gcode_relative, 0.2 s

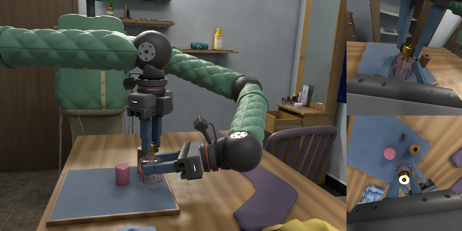R 847 183 114, 0 0 -100, -72 70 0, 26. L 848 185 65, -34 -91 -22, -94 35 0, 55. Base. Camera 1465 104 324, -95 20 -22, 20 98 2

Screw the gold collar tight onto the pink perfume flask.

T1 G91 G1 X0.1 Y0.1 Z-3.0 A0.0 B0.0 C0.0 S0.5
T2 G91 G1 X0.0 Y0.0 Z0.0 A0.0 B0.0 C0.0 S44.9
